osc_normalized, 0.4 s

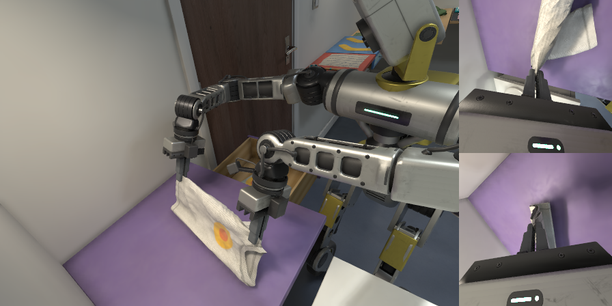R 479 -373 254, 39 0 -92, -92 -1 -39, 4. L 475 -66 252, 39 1 -92, -92 -2 -39, 4. Base. Camera 683 194 719, -46 -67 -58, -75 64 -15

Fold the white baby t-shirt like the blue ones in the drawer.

[-0.118, 0.003, -0.111, -0.002, -0.081, -0.002, 0.89, -0.114, -0.004, -0.109, -0.008, -0.085, 0.002, 0.88, 0.000, 0.000, 0.000]
